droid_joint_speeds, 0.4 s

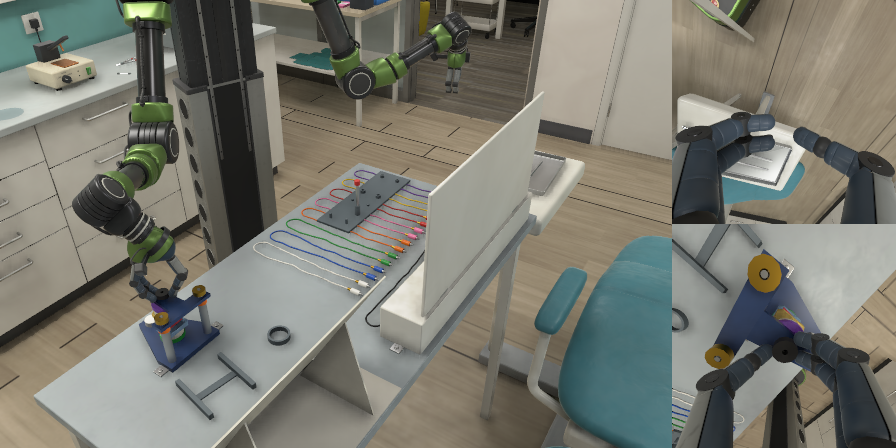R joints 34 21 83 41 -104 95, 543 -443 135, 0 0 -100, -48 -88 0, 22, tips 0 -20 146, 12 19 147, -12 18 147. L joints 74 13 102 -30 -89 -134, 164 708 181, 0 0 -100, -60 80 0, 17, tips 0 18 130, 12 -17 131, -12 -16 130. Torso joints 756. Base. Camera 1532 -634 909, -71 44 -55, 55 84 -3

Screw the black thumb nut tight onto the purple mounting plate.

[-0.13, -0.32, 0.46, -0.70, 1.02, 1.75, 0.99, 0.000, 0.063, -0.030, 0.000, -0.048, -0.021, 0.000, -0.046, -0.022, 0.00, 0.00, 0.00, 0.00, 0.00, 0.00, 0.86, 0.000, 0.000, 0.000, 0.000, 0.000, 0.000, 0.000, 0.000, 0.000, 0.000, 0.000, 0.000, 0.000]
